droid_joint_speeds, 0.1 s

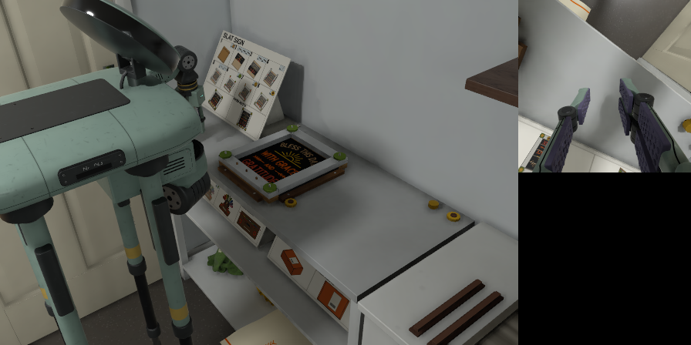R joints -117 103 70 112 72 99 146, 463 369 75, 7 4 -100, -57 82 0, 37. Torso joints 569. Base. Camera -187 -972 848, 46 70 -55, 81 -58 -5

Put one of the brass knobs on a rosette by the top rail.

[0.30, 0.09, 0.27, -0.76, 0.10, 0.09, -0.21, 0.69, 0.000, 0.000, 0.000, 0.00]
